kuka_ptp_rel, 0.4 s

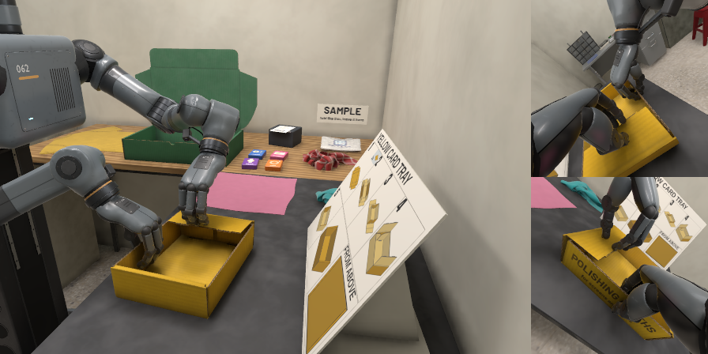R joints -11 16 -16 131 1 -80 20, 460 -224 31, 0 0 -100, 100 0 0, 0, tips 17 42 123, 24 56 124, 6 55 125, -13 52 120. L joints 55 12 -45 80 74 -75 -39, 542 -136 87, -1 -3 -100, 14 99 -4, 17, tips 17 -31 123, 25 -63 125, 6 -65 126, -14 -63 121. Torso joints 632. Base. Camera 803 -809 444, -15 92 -35, 99 16 1

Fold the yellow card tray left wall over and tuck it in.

R: GRIP(0.4)
L: PTP_REL {A1 -0.36, A2 1.37, A3 -0.16, A4 1.60, A5 -0.66, A6 -0.85, A7 0.90}
L: GRIP(16.3)
L: SET_middle({middle_x 0.0, middle_y 1.4, middle_z -1.1})
